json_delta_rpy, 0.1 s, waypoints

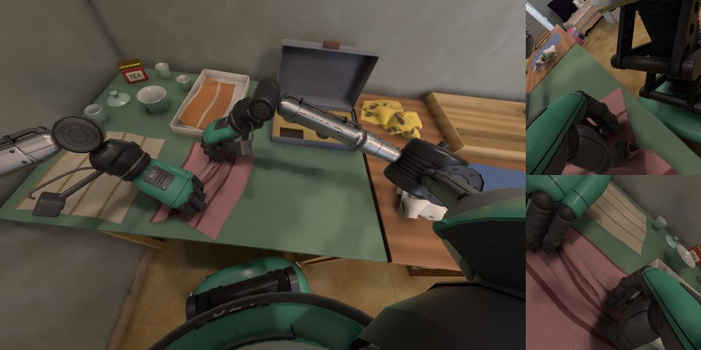R 473 -7 15, 0 0 -100, 41 91 0, 21, tips 15 31 123, 21 64 125, 4 69 125, -12 63 122, -28 65 109. L 344 97 17, 0 -1 -100, 54 84 -1, 14, tips 16 -34 123, 21 -62 125, 4 -64 124, -12 -60 122, -27 -62 109. Base. Head -15 47. Camera 175 -21 420, 47 -18 -87, -25 -97 6

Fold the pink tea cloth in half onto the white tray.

{"right": {"position": {"x": 0.4, "y": -0.3, "z": -0.9}, "rotation": {"roll": 0.0, "pitch": 0.0, "yaw": 0.7}, "grip": 0.24, "thumb": {"thumb_x": 0.0, "thumb_y": -3.0, "thumb_z": 1.0}, "index": {"index_x": 0.0, "index_y": -0.1, "index_z": 0.0}, "middle": {"middle_x": 0.0, "middle_y": -0.1, "middle_z": -0.2}, "ring": {"ring_x": 0.0, "ring_y": -2.0, "ring_z": 0.0}, "little": {"little_x": 0.1, "little_y": -1.6, "little_z": 0.0}}, "left": {"position": {"x": -0.2, "y": -0.5, "z": -1.0}, "grip": 0.18, "thumb": {"thumb_x": -0.1, "thumb_y": 2.4, "thumb_z": 1.4}, "index": {"index_x": 0.1, "index_y": -0.3, "index_z": 0.3}, "middle": {"middle_x": 0.0, "middle_y": 0.1, "middle_z": 0.0}, "ring": {"ring_x": 0.0, "ring_y": 2.2, "ring_z": 0.0}, "little": {"little_x": 0.0, "little_y": 2.2, "little_z": 0.0}}, "base": {"forward": 0.3, "left": 0.6, "turn_left": 0.0}, "head": {"pan": -0.1, "tilt": 0.3}}
